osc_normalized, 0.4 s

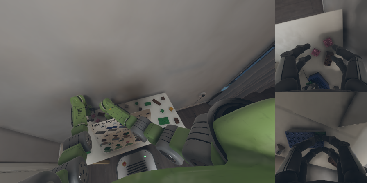R 475 94 59, 1 1 -100, -39 92 1, 7, tips 18 -11 147, 18 11 147, -18 10 145, -18 -5 144. L 551 274 70, -1 0 -100, 98 -21 -1, 57, tips 18 37 147, 18 -37 146, -18 -37 146, -18 37 146. Base. Camera 105 -19 907, 57 -17 -81, -29 -96 0

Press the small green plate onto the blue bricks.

[-0.005, -0.009, 0.000, 0.000, 0.000, 0.000, 1.00, 0.000, 0.008, -0.001, 0.000, -0.010, -0.004, 0.000, -0.011, -0.005, 0.000, 0.006, -0.003, 0.000, 0.000, 0.000, 0.000, 0.000, 0.000, 0.09, 0.000, 0.000, 0.000, 0.000, 0.000, 0.000, 0.000, 0.000, 0.000, 0.000, 0.000, 0.000, 0.000, 0.000, 0.000]
